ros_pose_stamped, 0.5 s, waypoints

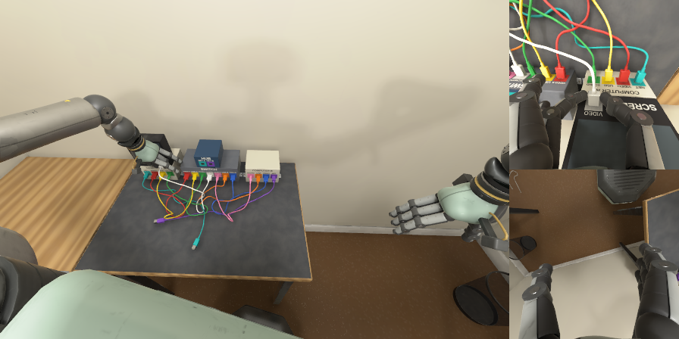R 424 -330 276, 0 0 -100, 0 100 0, 126, tips 0 -75 145, 23 74 147, 0 74 147, -23 74 147. L 549 530 127, 26 -1 -96, -16 99 -6, 17, tips 0 18 144, 23 -78 145, 0 -17 147, -23 -78 145. Base. Camera 129 21 701, 64 17 -75, 25 -97 0
right_pose: {position: {x: 0.4237, y: -0.3297, z: 0.2758}, orientation: {x: 0.000, y: -1.000, z: 0.001, w: 0.001}}
right_gripper: {position: 0.1261}
right_thumb: {thumb_x: 0.0000, thumb_y: -0.0753, thumb_z: 0.1451}
right_index: {index_x: 0.0230, index_y: 0.0737, index_z: 0.1467}
right_middle: {middle_x: 0.0000, middle_y: 0.0737, middle_z: 0.1467}
right_ring: {ring_x: -0.0230, ring_y: 0.0737, ring_z: 0.1467}
left_pose: {position: {x: 0.5485, y: 0.5304, z: 0.1273}, orientation: {x: -0.083, y: 0.988, z: -0.018, w: 0.132}}
left_gripper: {position: 0.0168}
left_thumb: {thumb_x: 0.0000, thumb_y: 0.0175, thumb_z: 0.1442}
left_index: {index_x: 0.0230, index_y: -0.0780, index_z: 0.1448}
left_middle: {middle_x: 0.0000, middle_y: -0.0170, middle_z: 0.1473}
left_ring: {ring_x: -0.0230, ring_y: -0.0783, ring_z: 0.1452}
base: {forward: 0.0000, left: 0.0000, turn_left: 0.000}

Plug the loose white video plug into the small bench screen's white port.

right_pose: {position: {x: 0.4243, y: -0.3293, z: 0.2757}, orientation: {x: 0.000, y: -1.000, z: 0.000, w: 0.001}}
right_index: {index_x: 0.0230, index_y: 0.0736, index_z: 0.1468}
right_middle: {middle_x: 0.0000, middle_y: 0.0736, middle_z: 0.1468}
right_ring: {ring_x: -0.0230, ring_y: 0.0736, ring_z: 0.1468}
left_pose: {position: {x: 0.5498, y: 0.5303, z: 0.1266}, orientation: {x: -0.082, y: 0.988, z: -0.018, w: 0.133}}
left_gripper: {position: 0.0228}
left_thumb: {thumb_x: 0.0000, thumb_y: 0.0210, thumb_z: 0.1438}
left_index: {index_x: 0.0230, index_y: -0.0777, index_z: 0.1450}
left_middle: {middle_x: 0.0000, middle_y: -0.0205, middle_z: 0.1468}
left_ring: {ring_x: -0.0230, ring_y: -0.0784, ring_z: 0.1448}
